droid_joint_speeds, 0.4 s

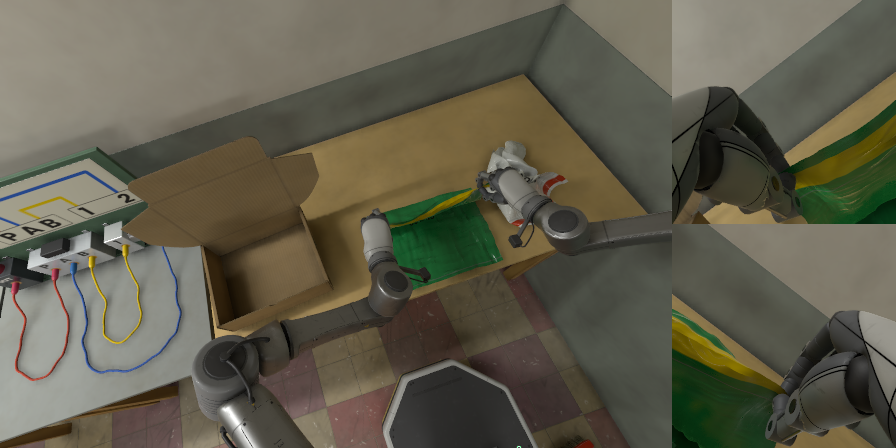R joints 61 68 -96 115 -20 -54 116, 662 -225 943, 53 7 -84, 84 12 53, 0, tips 19 49 122, 19 61 124, 7 48 68, -11 46 60. L joints 67 48 -98 114 -11 -72 112, 661 78 943, 53 -7 -84, -83 12 -54, 0, tips 19 -48 122, 19 -59 123, 7 -49 67, -12 -47 60. Torso joints 739. Base. Camera 346 195 1693, 43 -2 -90, -30 -94 -12

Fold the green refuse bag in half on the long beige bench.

[0.00, 0.03, 0.00, 0.07, -0.01, -0.05, -0.01, 1.00, 0.000, 0.000, 0.000, 0.000, 0.000, 0.000, 0.000, 0.000, 0.000, 0.000, 0.000, 0.000, 0.00, 0.02, 0.00, 0.06, -0.02, -0.05, 0.00, 1.00, 0.000, -0.001, 0.000, 0.000, 0.000, 0.000, 0.000, 0.000, 0.000, 0.000, 0.000, 0.000, 0.000, 0.006, -0.001, 0.000]
